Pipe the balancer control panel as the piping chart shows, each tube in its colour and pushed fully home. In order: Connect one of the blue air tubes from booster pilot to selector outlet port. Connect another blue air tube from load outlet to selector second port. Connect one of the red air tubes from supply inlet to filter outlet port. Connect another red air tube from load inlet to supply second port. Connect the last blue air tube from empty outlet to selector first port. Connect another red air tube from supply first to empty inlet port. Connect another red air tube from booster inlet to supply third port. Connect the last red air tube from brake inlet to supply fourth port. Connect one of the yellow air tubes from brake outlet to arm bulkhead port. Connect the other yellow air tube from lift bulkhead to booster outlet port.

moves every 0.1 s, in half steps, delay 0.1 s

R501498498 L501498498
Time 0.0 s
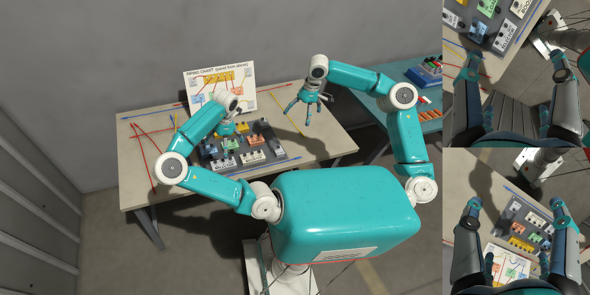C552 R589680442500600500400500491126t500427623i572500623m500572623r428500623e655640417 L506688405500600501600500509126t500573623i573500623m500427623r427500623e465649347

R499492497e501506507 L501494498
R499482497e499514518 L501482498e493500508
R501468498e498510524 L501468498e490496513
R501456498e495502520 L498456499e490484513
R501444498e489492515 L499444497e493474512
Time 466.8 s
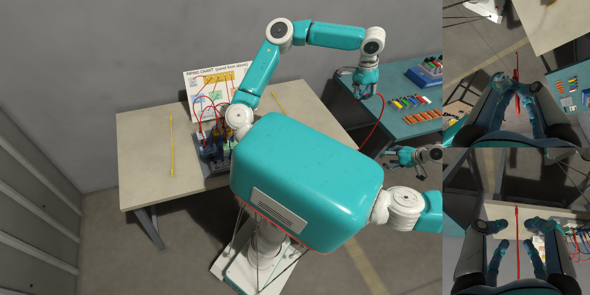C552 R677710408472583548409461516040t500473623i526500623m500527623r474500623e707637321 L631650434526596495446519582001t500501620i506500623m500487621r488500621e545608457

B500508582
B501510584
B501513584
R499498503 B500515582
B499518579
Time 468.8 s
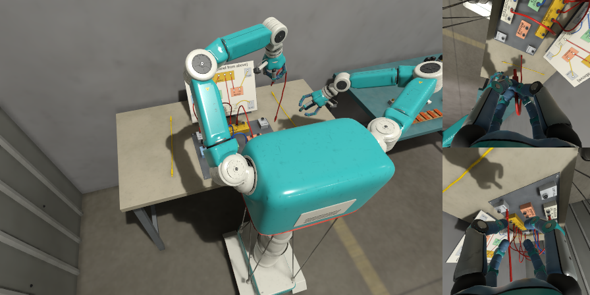C552 R607711478446583509430461440040t500473623i526500623m500527623r474500623e695637442 L557650458521596517402519510001t500501620i506500623m500487621r488500621e486608409

hold
hold
hold
hold
hold
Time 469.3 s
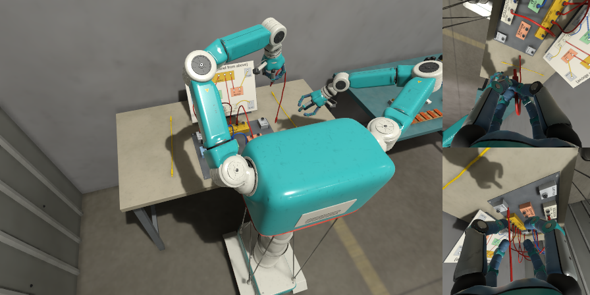C552 R606710478445583508431461439040t500473623i526500623m500527623r474500623e694637443 L556650458520596518402519509001t500501620i506500623m500487621r488500621e486608407

hold
hold
hold
B500500500
hold
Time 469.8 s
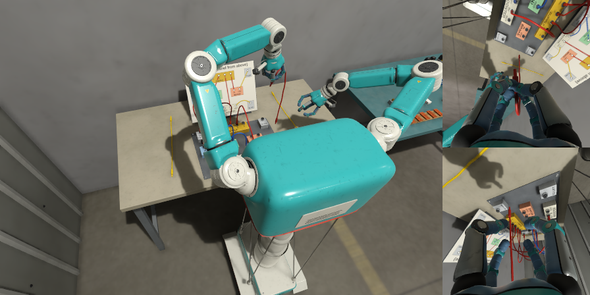C552 R605710478445583508431461439040t500473623i526500623m500527623r474500623e694637444 L556650457520596518402519509001t500501620i506500623m500487621r488500621e486608407

hold
hold
hold
hold
hold
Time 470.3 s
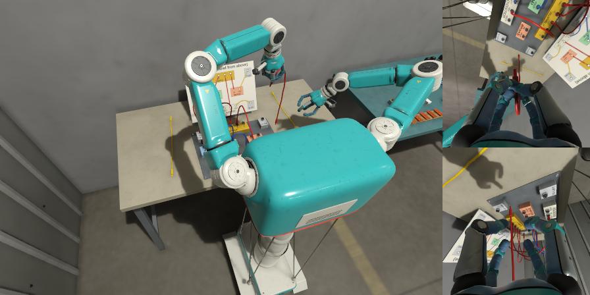C552 R605710478445583508432461438040t500473623i526500623m500527623r474500623e693637444 L556650457520596518402519508001t500501620i506500623m500487621r488500621e486608407

hold
hold
hold
hold
hold
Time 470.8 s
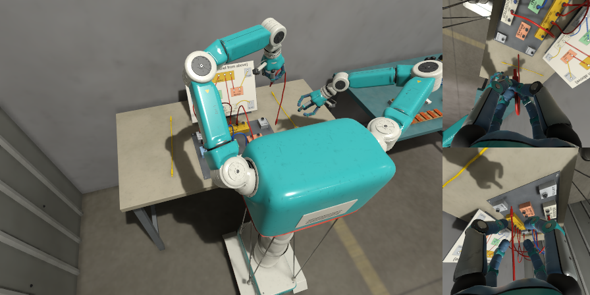C552 R605710478445583508432461438040t500473623i526500623m500527623r474500623e693637444 L556650457520596518402519508001t500501620i506500623m500487621r488500621e486608407

R502498499
hold
hold
R501496498
hold
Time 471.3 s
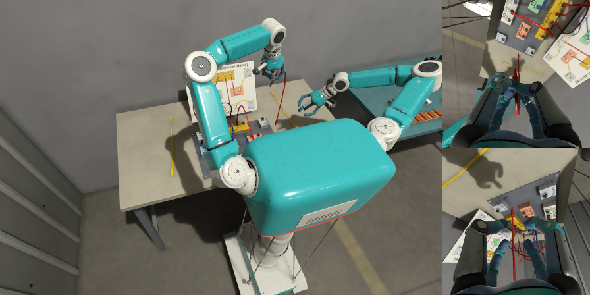C552 R605711478445583508432461438040t500473623i526500623m500527623r474500623e694637444 L556650457520596518402519508001t500501620i506500623m500487621r488500621e486608407

hold
hold
hold
hold
hold
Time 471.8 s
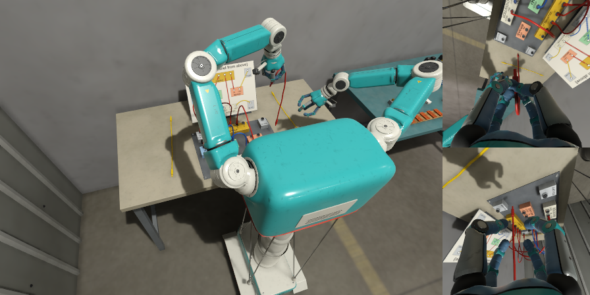C552 R605710478445583508432461439040t500473623i526500623m500527623r474500623e694637443 L556650458520596518402519508001t500501620i506500623m500487621r488500621e486608407

R499498498
hold
hold
hold
hold
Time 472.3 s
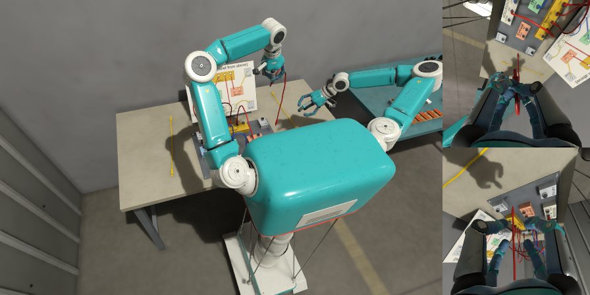C552 R605711478445583508432461439040t500473623i526500623m500527623r474500623e694637444 L556650458520596518402519509001t500501620i506500623m500487621r488500621e486608407

B507500503
B518500509
B525500514
B522500511
R499498502 B512500506
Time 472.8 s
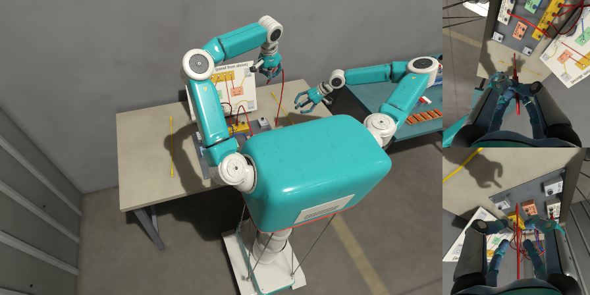C552 R599711486445583506433461437040t500473623i526500623m500527623r474500623e688637456 L550650465520596518402519506001t500501620i506500623m500487621r488500621e482608412

hold
hold
hold
hold
hold
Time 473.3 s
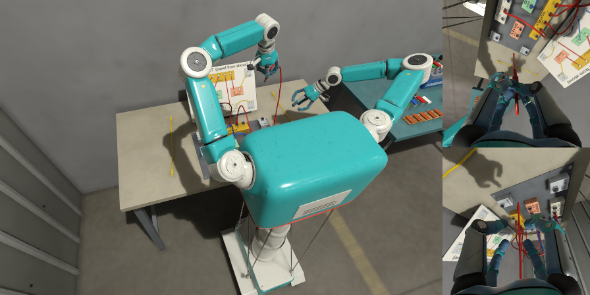C552 R599710487445583506434461436040t500473623i526500623m500527623r474500623e688637456 L550650465520596519402519505001t500501620i506500623m500487621r488500621e481608413

hold
hold
hold
hold
B500500500
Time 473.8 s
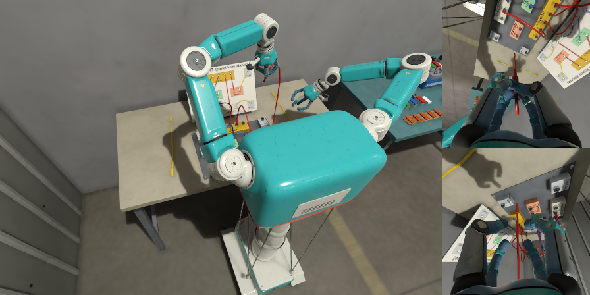C552 R599710488445583506434461436040t500473623i526500623m500527623r474500623e688637456 L550650466520596518402519505001t500501620i506500623m500487621r488500621e481608413

hold
hold
hold
hold
hold
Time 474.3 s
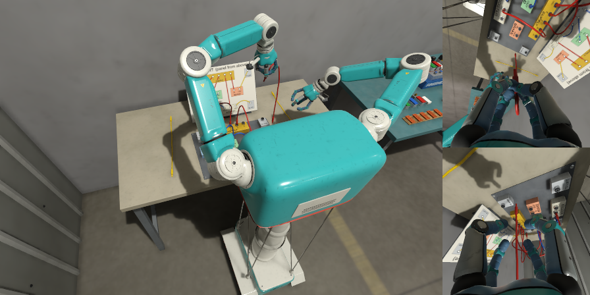C552 R599710488445583506434461436040t500473623i526500623m500527623r474500623e688637456 L550650466520596518402519505001t500501620i506500623m500487621r488500621e481608413

hold
hold
hold
hold
hold
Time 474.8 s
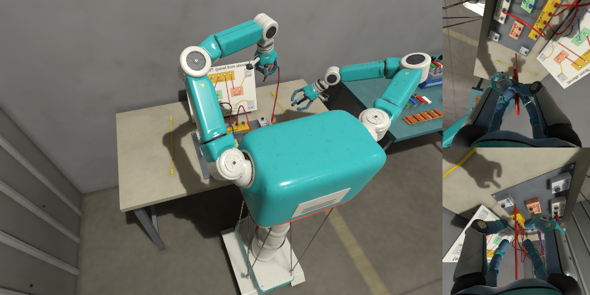C552 R599710488445583506434461436040t500473623i526500623m500527623r474500623e688637456 L550650466520596518402519505001t500501620i506500623m500487621r488500621e481608413

hold
hold
hold
hold
hold
hold
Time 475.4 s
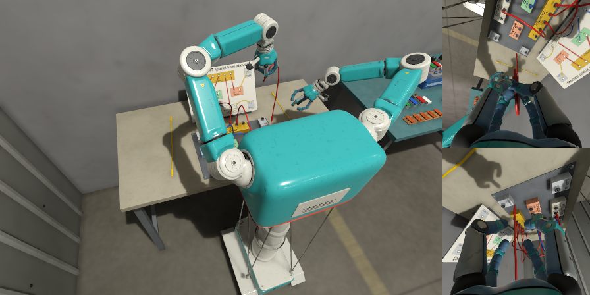C552 R599710488445583506434461436040t500473623i526500623m500527623r474500623e688637456 L550650466520596518402519505001t500501620i506500623m500487621r488500621e481608413

hold
hold
hold
hold
hold
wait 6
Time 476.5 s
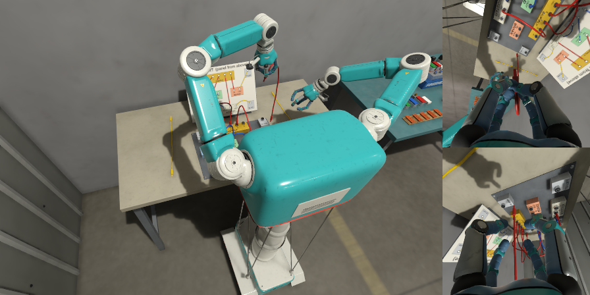C552 R599710488445583506434461436040t500473623i526500623m500527623r474500623e688637456 L550650466520596518402519505001t500501620i506500623m500487621r488500621e481608413

hold
hold
hold
hold
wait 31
R489518501t500503500i497500500m500497500r503500500
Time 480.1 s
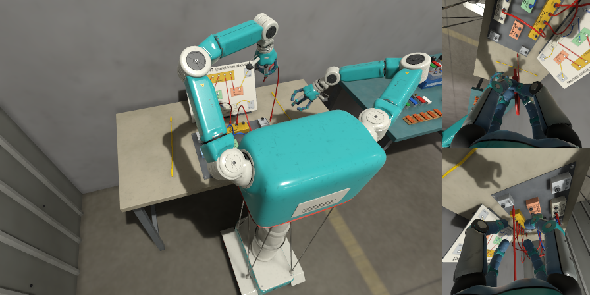C552 R599710488445583506434461436040t500473623i526500623m500527623r474500623e688637456 L550650466520596518402519505001t500501620i506500623m500487621r488500621e481608413

R477542505t500506498i490500497m500489496r511500496
R465562509501500503500t500502500i498500500m500497500r502500500
R458574511t500507498i489500496m500488496r511500496
R453580509501502503500t500515493i479500489m500479489r521500489e442536548
R449576508t500501500i497500500m500498500r503500500
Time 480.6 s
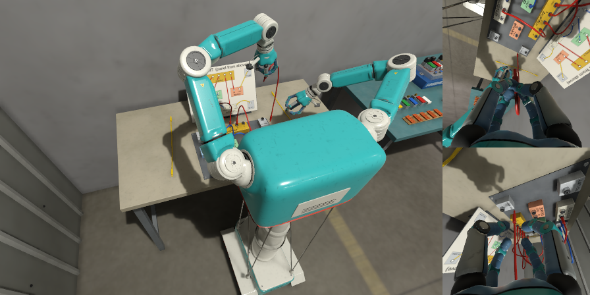C552 R590725490444583506434460436023t500480621i518500620m500517621r483500621e677645467 L550650466520596518402519505001t500501620i506500623m500487621r488500621e481608413

R440566509t500493503i510500504m500511504r490500504
R434554509502500501500t500490505i515500507
R445530507
R465508503
R485498501r498500501
